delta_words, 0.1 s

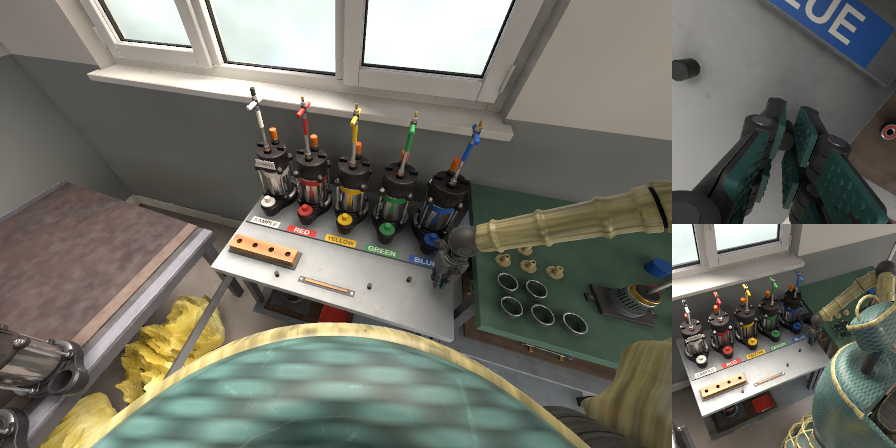R 355 771 388, 0 100 0, 100 0 -2, 10. Base. Camera 822, 0 77 64, 100 0 0

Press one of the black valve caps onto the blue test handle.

R left 2 up 39 away 7 ccw 2 close 3 B500500500
